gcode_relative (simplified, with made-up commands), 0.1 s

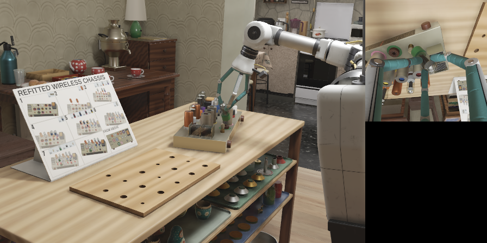R 587 -517 166, 33 7 -94, 47 85 23, 22, tips 0 -15 196, 17 6 198, -18 7 198. Base. Camera -106 875 548, 51 -81 -28, -84 -54 3

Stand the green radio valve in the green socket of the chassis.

G91 G1 X6.1 Y-13.7 Z-2.0 A5.1 B-1.1 C-2.2 S7.9
